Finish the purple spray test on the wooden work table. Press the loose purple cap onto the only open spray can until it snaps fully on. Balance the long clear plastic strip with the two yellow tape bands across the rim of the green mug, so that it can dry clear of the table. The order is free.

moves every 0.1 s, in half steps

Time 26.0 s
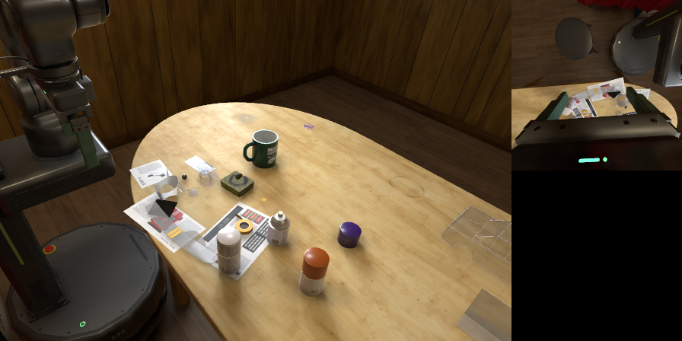C537 R423590385500600500438500578110e375498457

R500500502500500500491
R512504504500502500500
R529512508500504498500
R555522511503510496500
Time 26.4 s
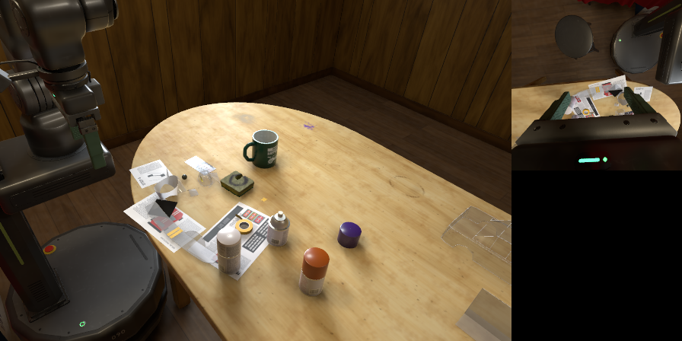C537 R426592385500600500439500579101e377498456

R577530514505516493491
R591536516505520491500
R596538519505522491491
R600538520505522491500
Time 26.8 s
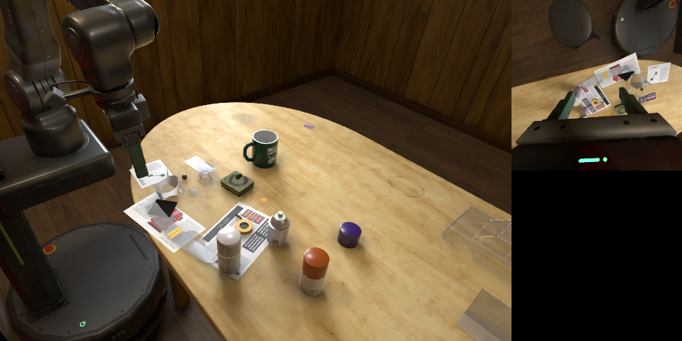C537 R448601389507600504453500588083e387501450

R602540520506522489491
R603540518504522488500
R601540518504522488500
R601540516504522488500
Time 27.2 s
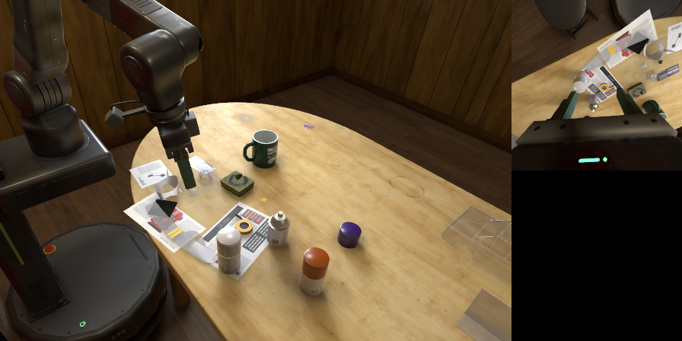C537 R471610392515599506468500595074e400507446

R601540516504524488500
R601540516502524488500
R601540516502522488497
R601538516502522488497
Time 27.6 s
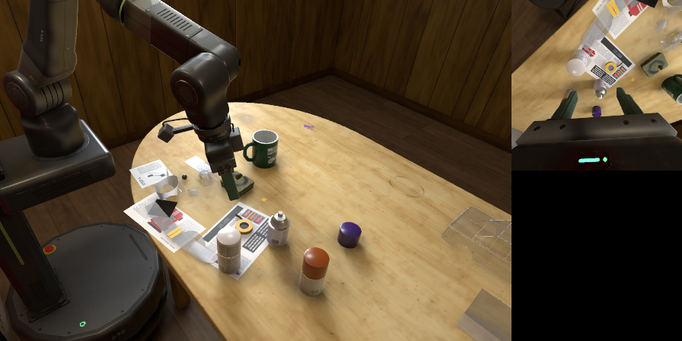C537 R493619395524597504485500599074e414515444

R601538516502522488497
R601538514500522488500
R601538514500524488500
R601538514500524486500
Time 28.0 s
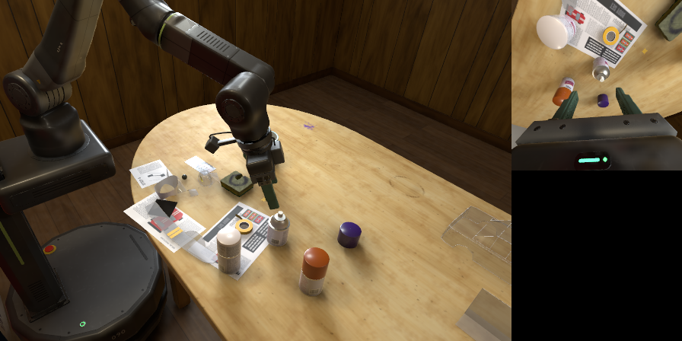C537 R516628398532595499503500600071e428525444

R601538514500522486500
R601538512498522488500
R601538512498522488500
R599540511498522488500
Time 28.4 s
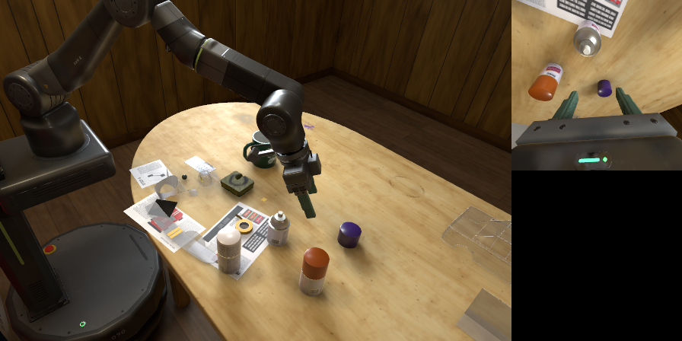C537 R536636401538592494517500598071e441539446

R597540511496524487500
R593540511495522489500
R584540507497518490500
R562536504497514492500
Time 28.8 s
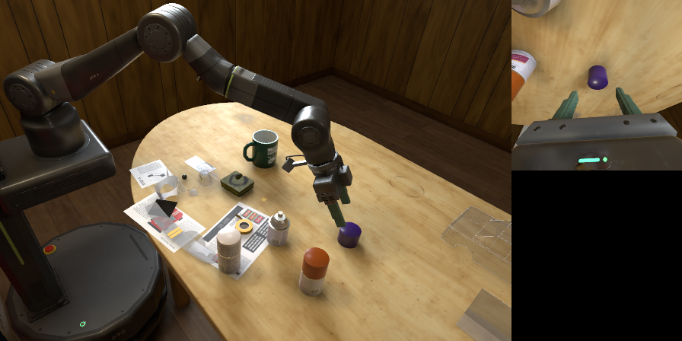C537 R558647403544589485534500594071e453557449

R536528499
R516516498498504498500
R504508499
R500502500500500498500
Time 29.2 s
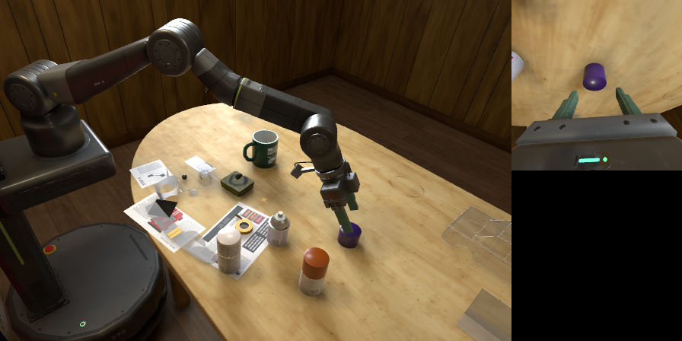C537 R562650403544588482537500593071e457565449

hold
hold
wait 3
R496496499
R496494501
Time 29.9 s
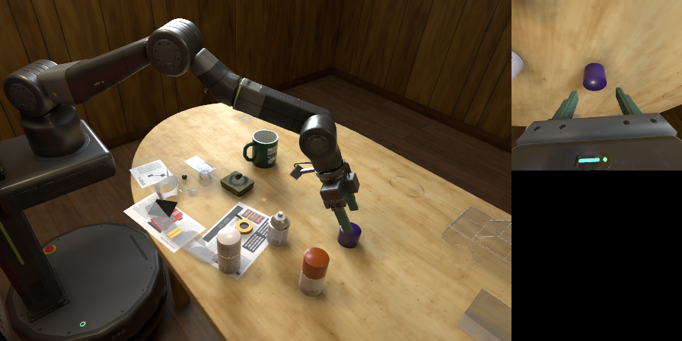C537 R562650403545588483537500593071e457565449

hold
hold
R496500499
R498516498
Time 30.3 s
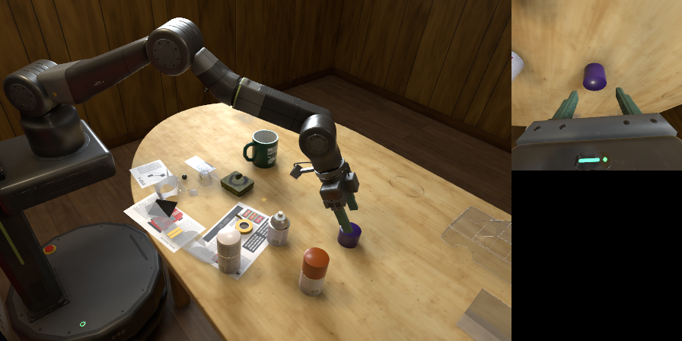C537 R562651403545588483537500593071e457565449

R501532494
R503548494
R505552495
R507544495498500500500
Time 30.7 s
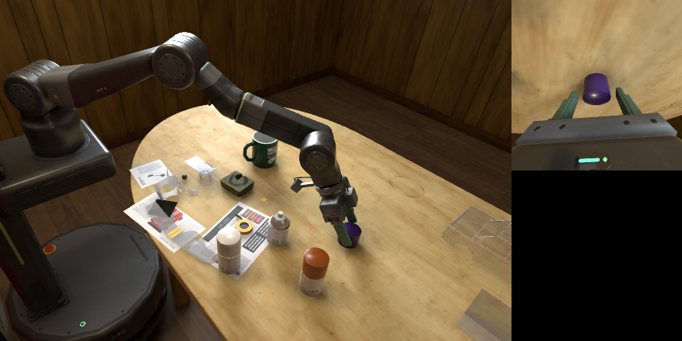C537 R563660402544588483537500593071e459572448

R504528497
R500512500
R498502500
hold
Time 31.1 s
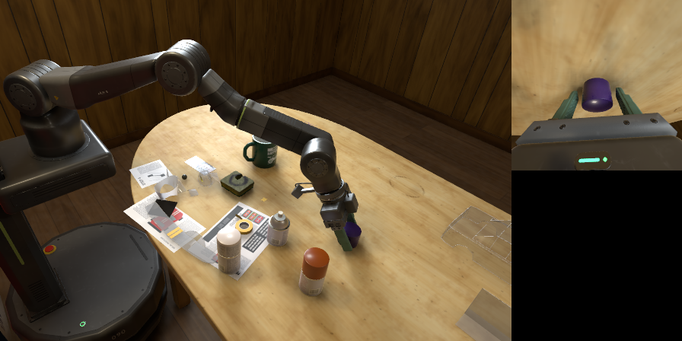C537 R564664401544588482537501593071e460576448

hold
R498496502500500500491
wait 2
R498498500
hold
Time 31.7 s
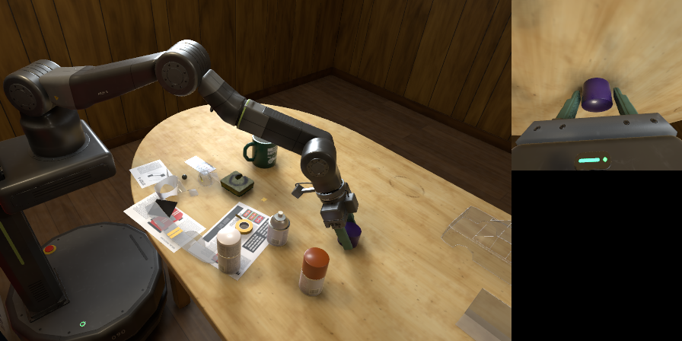C537 R564664401544588482537501593062e460576448

R498498500500500498491
hold
R496496499500500500491
hold
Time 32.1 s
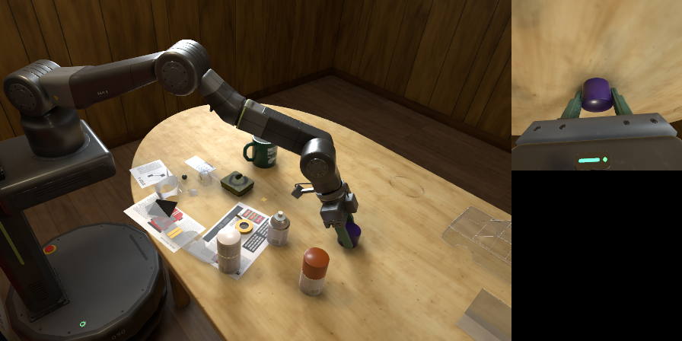C537 R564664401545588482537500593051e460576448

R498498502
hold
R498498502500500500491
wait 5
R498478500
R498454500
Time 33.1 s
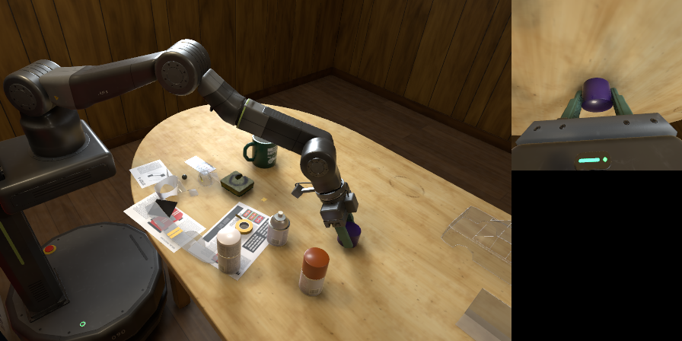C537 R564663401544588482537500593051e460575448

R494428499500504500500
R486412498500508500500
R468408500500514500500
R446414499500518500500
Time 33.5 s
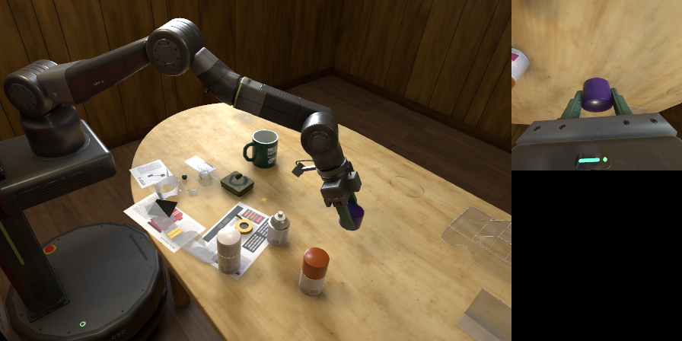C537 R561646401543588479542500591051e456562449

R419436499500520500500
R402462497500520500500
R393482498500520500500
R393494498502520500500
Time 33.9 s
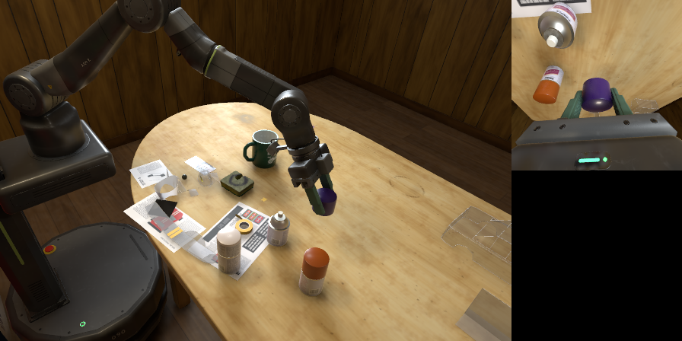C537 R541636401540587473555500583051e444541451

R397500498502518500500
R409502498500516502500
R434500499500512502500
R458500498500508500500
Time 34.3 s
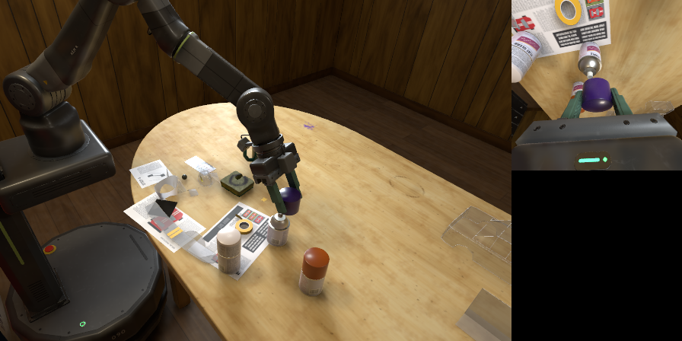C537 R522637401537588469565500576051e435530452

R476500499
R488498500
hold
hold
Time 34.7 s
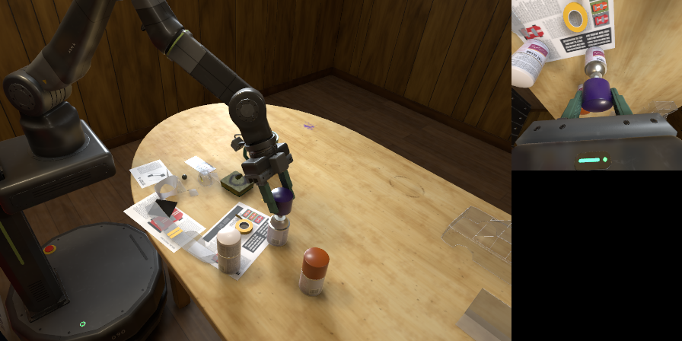C537 R519637400536588469566500575051e434528452

hold
hold
hold
R498500502
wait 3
R500518502500502502500
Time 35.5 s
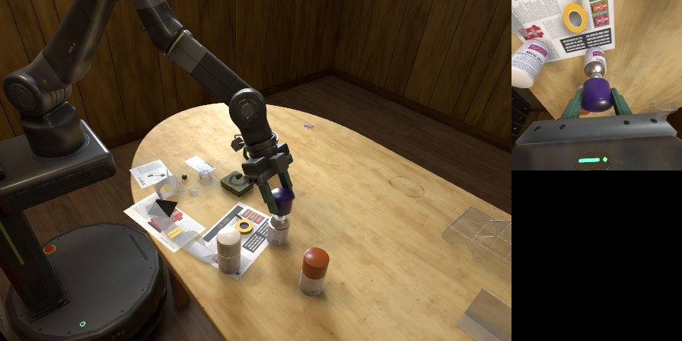C537 R519637400536588468566500575051e434528452

R500536502502502502500
R500542502502500502500
R498534502
R496526501
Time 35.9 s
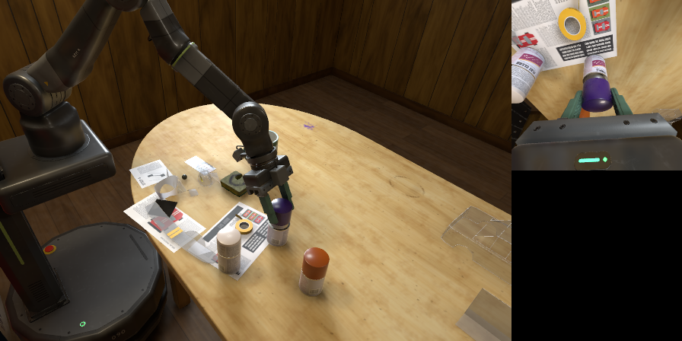C537 R519646401534589469566500575051e438533451

R496516499
R498512500
R498512502
R498512502
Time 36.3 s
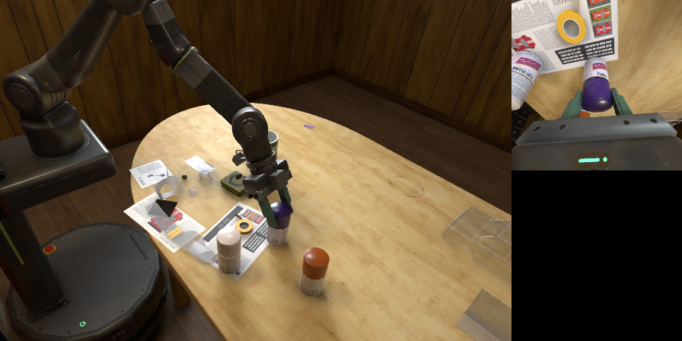C537 R519649401535588469566500575051e439535451

R498518500
R498526500
R500530500
R498532500
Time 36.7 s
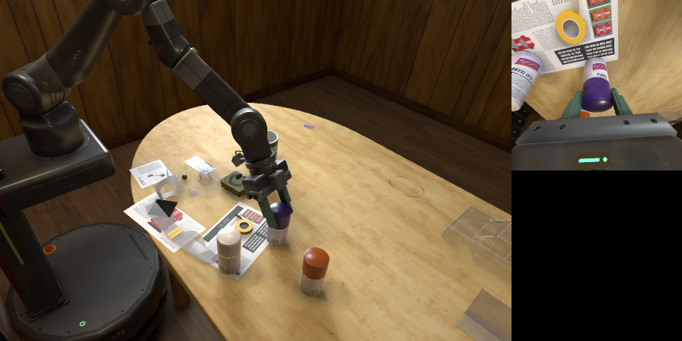C537 R519649401536588468566500575051e440535451

R498530500
R498520500
R498508500
R498498500
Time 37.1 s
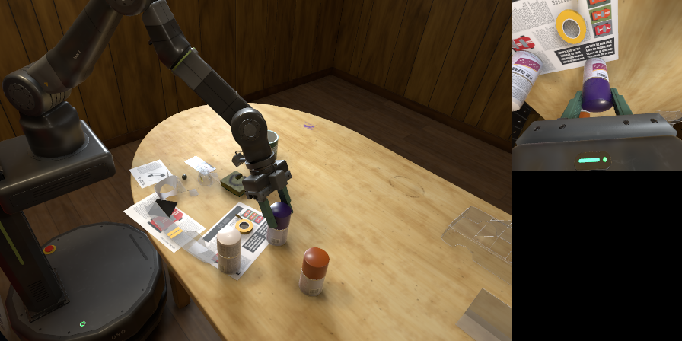C537 R519649401535588469566500575051e439535451

R498488500
R498486502
R498486502
hold
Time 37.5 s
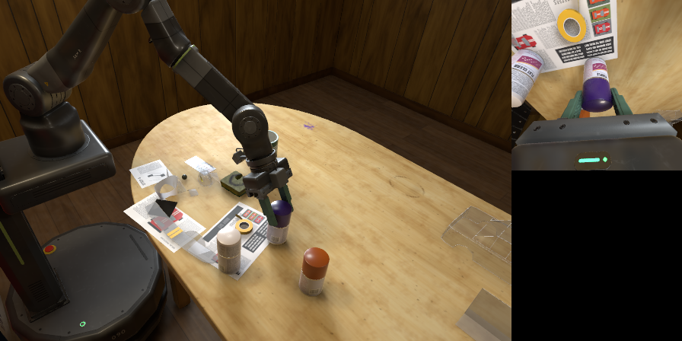C537 R519647401535589469566500575051e439534451

hold
hold
R498506502
R498512502
R498508500
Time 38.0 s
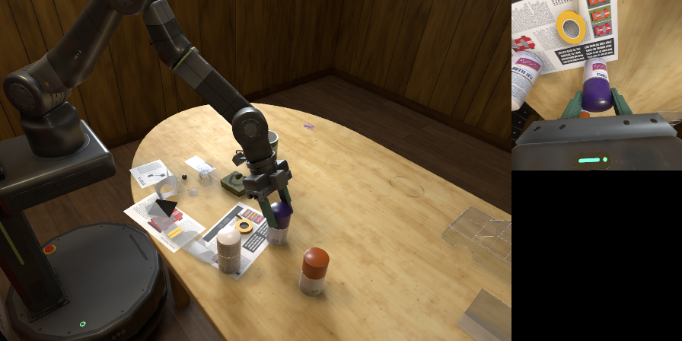C537 R519649401534589469566500575051e439535451

R498500500
hold
hold
R498500500500500500519
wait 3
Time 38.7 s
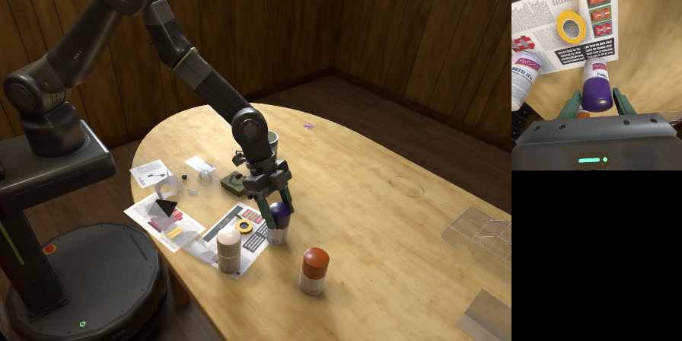C537 R519649401535589469566500575069e439535451

hold
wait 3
R495478505
R487456508
R470436512502500502500
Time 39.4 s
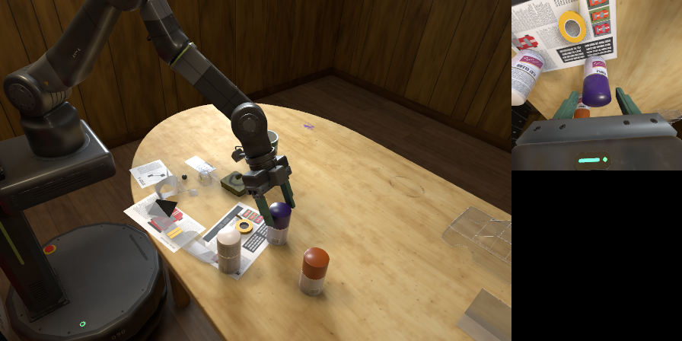C537 R518645402535589469566500575070e437532452

R450430513507502507500
R422454510511502512500
R398486505514502516500
R389508503516502518500
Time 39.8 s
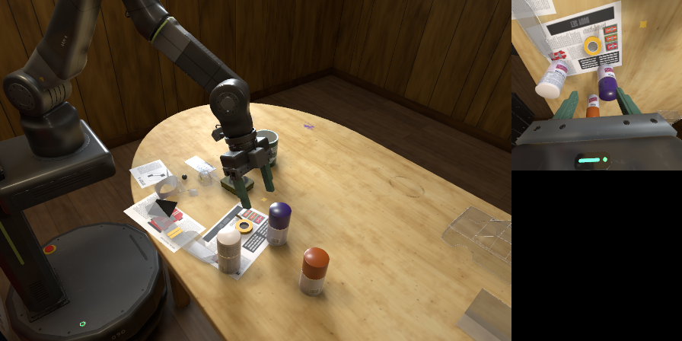C537 R502635404527593475567500574070e426521453

R387516503516502518500
R385522501516500518500
R385522501516502518500
R387522501516502518500
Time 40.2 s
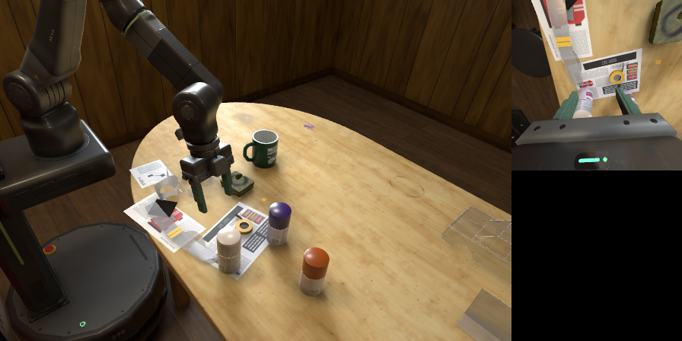C537 R478640404515598487568500573070e418516450

R391522501514502516500
R401532503514502516500
R417540503512502514500
R449540501509500511500
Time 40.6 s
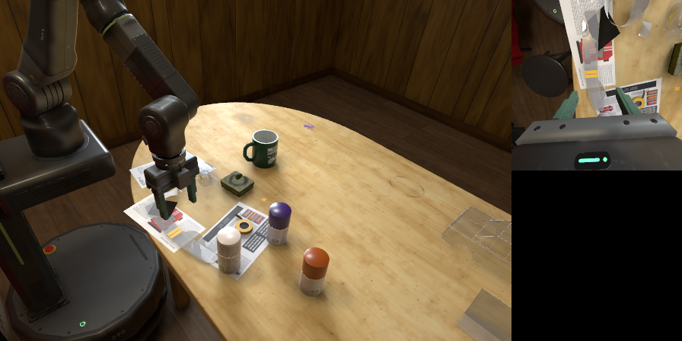C537 R457647404504600497569500573070e414515445

R478532501505500507500
R492520501
R498508502
hold
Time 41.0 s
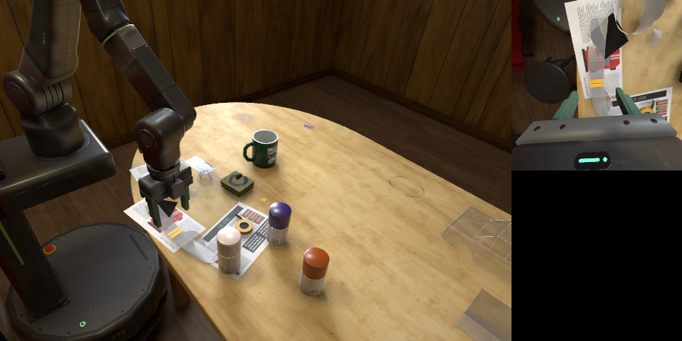C537 R454652405501600499569500573070e416517443

hold
hold
hold
R498512500502500500494
R498526500
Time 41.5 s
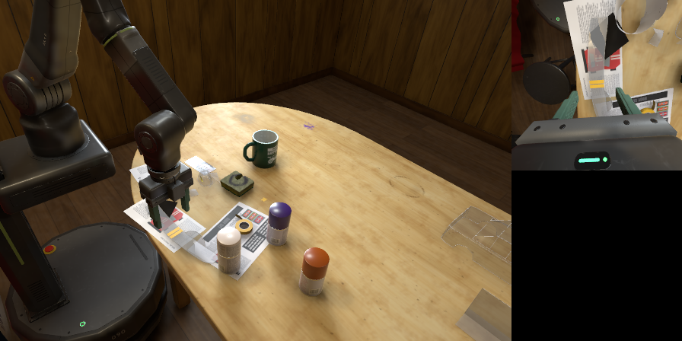C537 R454654404500600500569500573070e417518442

R500540500
R500546502500502502500
R500544502500502502494
R500538502
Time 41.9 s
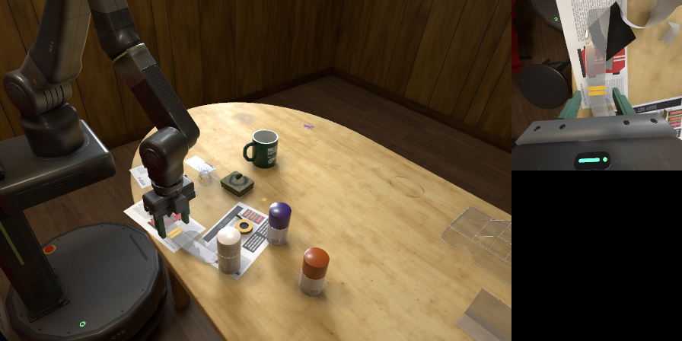C537 R454663404499600500569500572058e423524439

R498528500500500498494
R498518500
R498506502500500500494
hold
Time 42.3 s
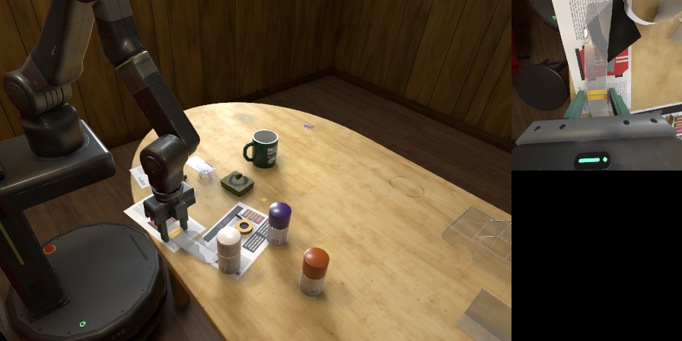C537 R454667405499600501569500572046e426526438

hold
R500500500
R500500500500500500497
hold
R498498502500500500497
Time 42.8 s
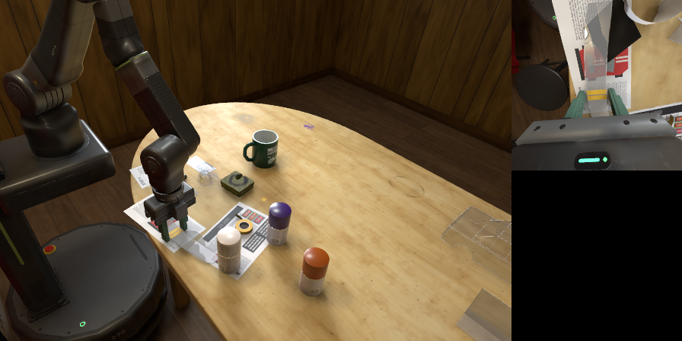C537 R454667404499600501569500572043e426527438

hold
R498498500500500500497
R500500500
R500500502500500500497
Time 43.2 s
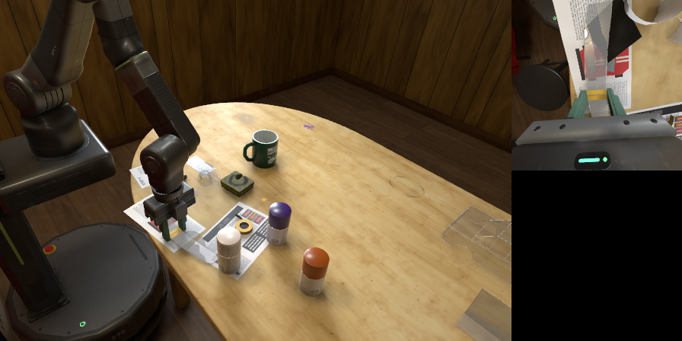C537 R454667404499600501569500572037e426527437

hold
hold
hold
R494482499
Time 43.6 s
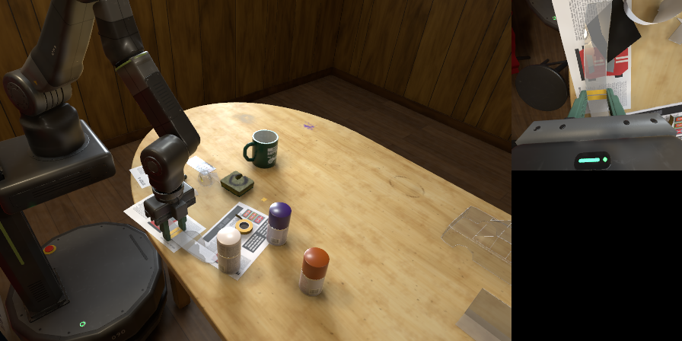C537 R454667405499600501569500572036e426527438

R490462499
R484436496
R480416497
R485402506
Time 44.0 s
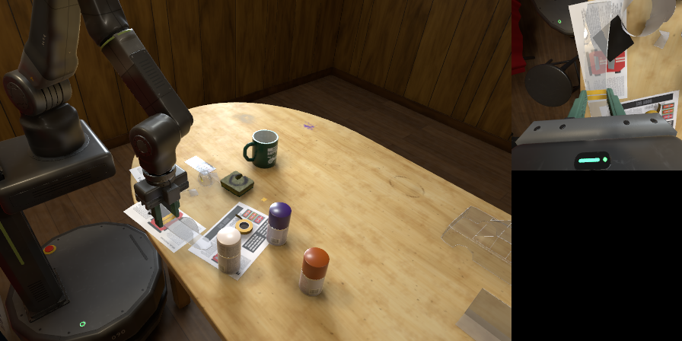C537 R450651404499600501569500572036e417518441

R495400522
R522420547
R545448573500500500500
R561476585
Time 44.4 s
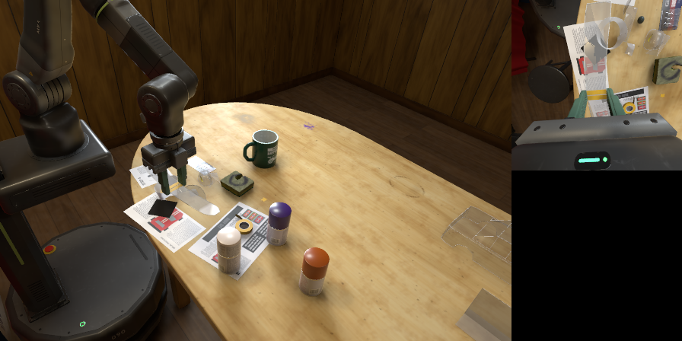C537 R455637413499600500569500572036e408509452

R567494588
R569500588
R567500588
R567500588500498498500
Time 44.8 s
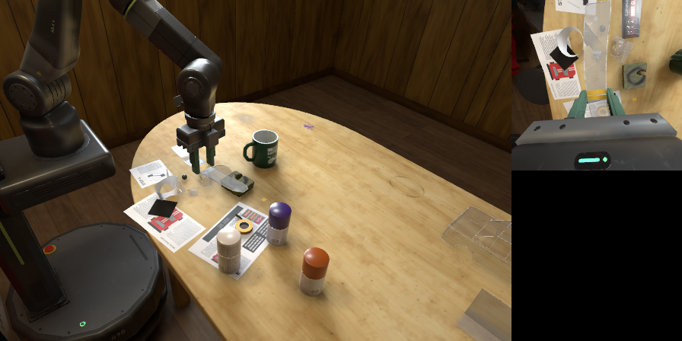C537 R470636432499600500569500572036e414511461

R567500588
R567502588
R567500588
R567500588
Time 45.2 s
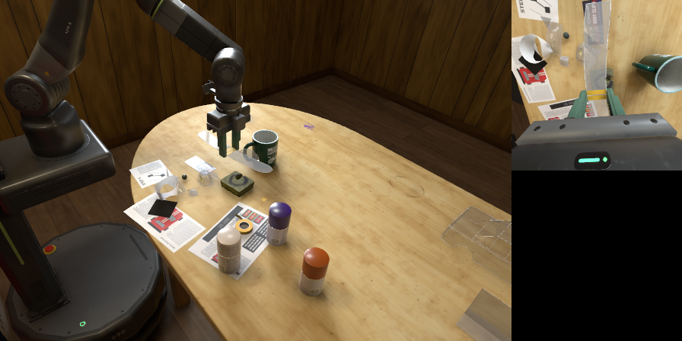C537 R488637454499600500569500573036e421515471

R567500588500500498500
R565500587
R565498585
R562498581
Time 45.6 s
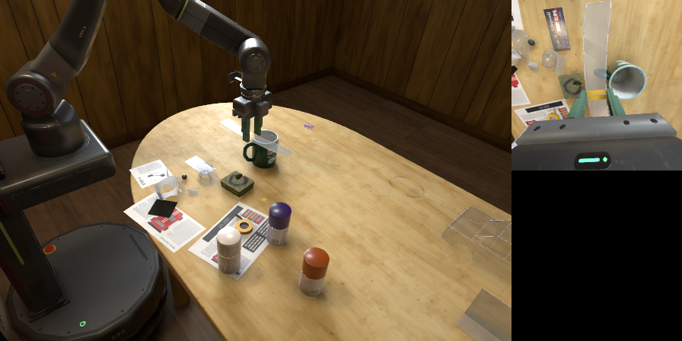C537 R503637473500600500569500573036e428521480

R555500572
R539500554
R524498533
R512496518
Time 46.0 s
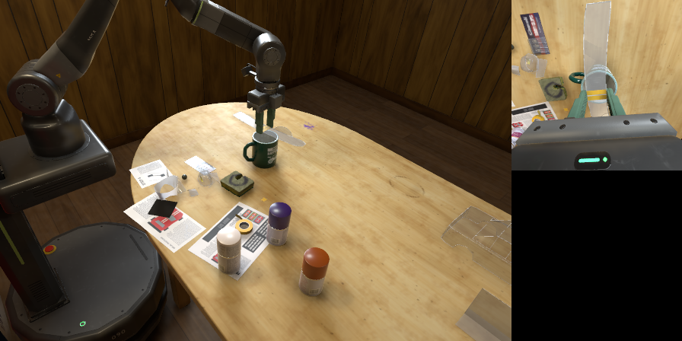C537 R511637483500600500569500573036e434526486

R505498509
hold
hold
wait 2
R498508500
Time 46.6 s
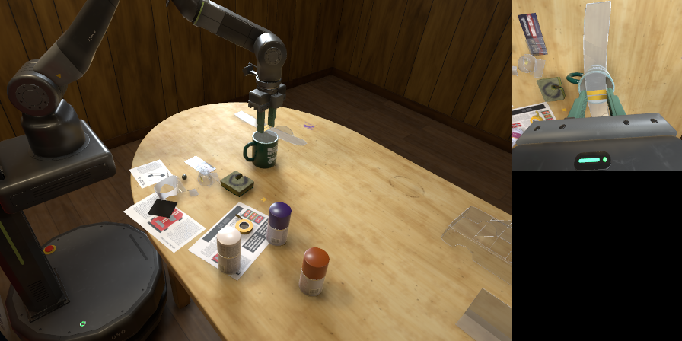C537 R511637484500600500569500573036e434527487

R498520498
R496526497
R496524499
R498518500
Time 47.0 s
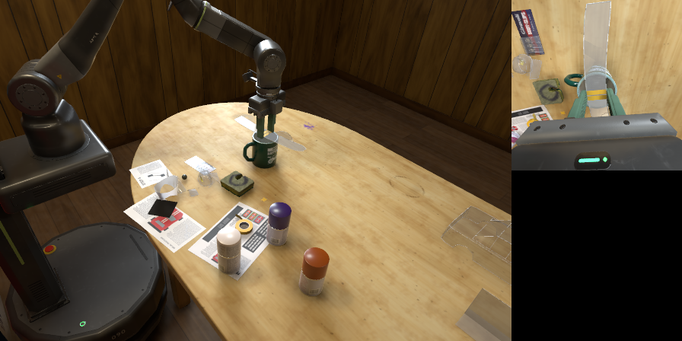C537 R511642483500600500569500573036e436529487

R498510500
R498504500
R498502500
hold
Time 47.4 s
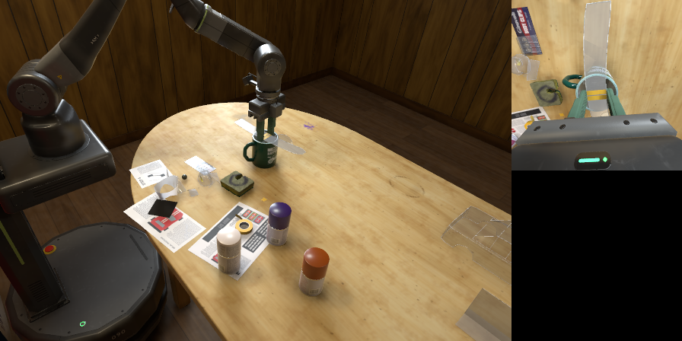C537 R511644483500600500569500573036e437530487

R498498500498500500500
hold
hold
R498498500500500500506
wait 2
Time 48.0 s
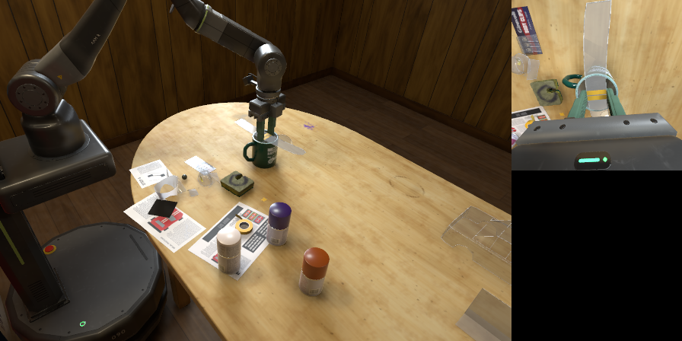C537 R512644483500600499569501573036e437530487

hold
hold
hold
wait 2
R496484501
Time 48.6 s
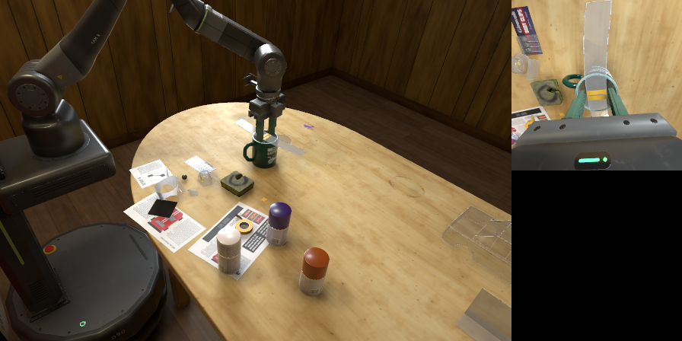C537 R512644483500600499569501573042e437530487

R496468501
R494448499
R488434498
R472424498
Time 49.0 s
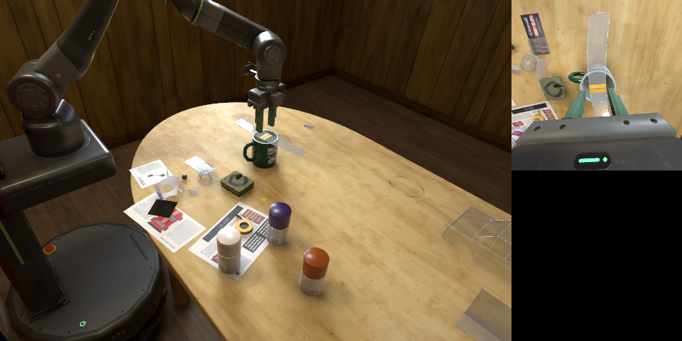C537 R511634483500600499569500573042e432525486

R456422498502500500500
R446432497
R446448497
R456464498
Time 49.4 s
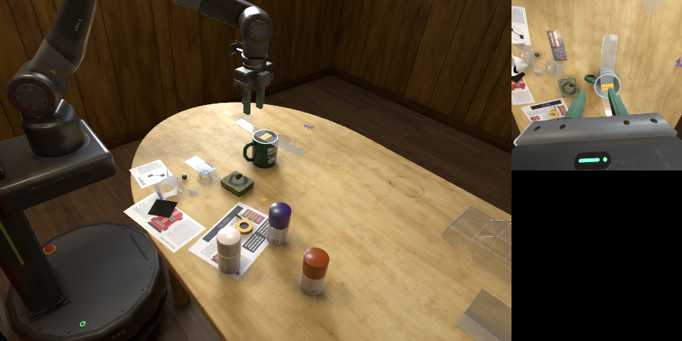C537 R500620483500600500569500573042e420515484

R470476498
R484486498
hold
hold
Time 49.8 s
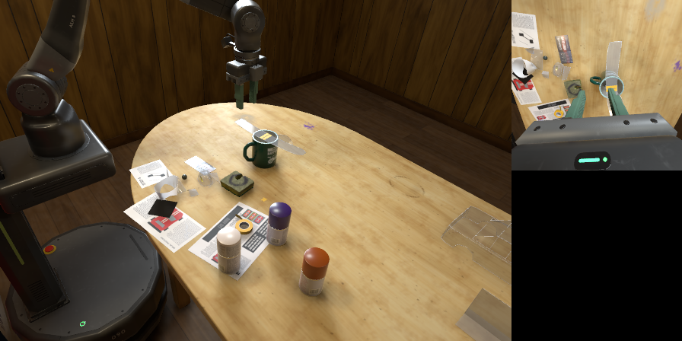C537 R496617482500600500569500573042e416512484

hold
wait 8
R496498501
hold
hold
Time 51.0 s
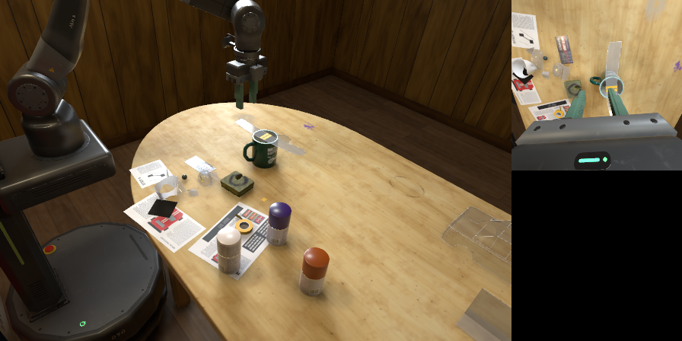C537 R496617482500600500569500573042e416512484

R498498500
done
